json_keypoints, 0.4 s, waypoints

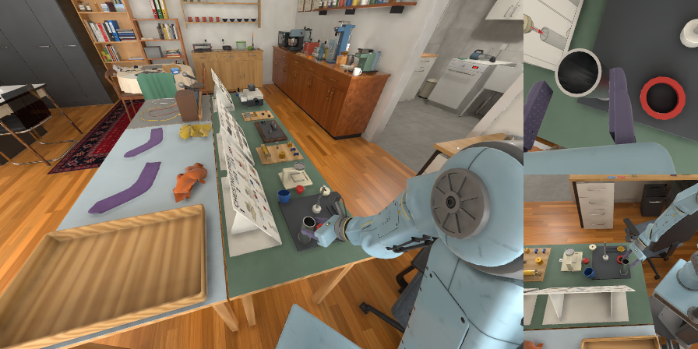R 393 239 916, 27 75 -61, 94 -35 -1, 58. Base. Camera 11 228 1425, 64 39 -67, 52 -86 0
{"arm": {"points": [360.8, 148.9, 988.6, 356.9, 252.1, 916.1, 429.8, 225.2, 915.6]}, "base": [0.0, 0.0, 0.000]}

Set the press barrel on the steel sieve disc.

{"arm": {"points": [363.0, 166.5, 973.0, 359.2, 269.7, 900.6, 432.1, 242.8, 900.1]}, "base": [0.0, 0.1, 0.000]}
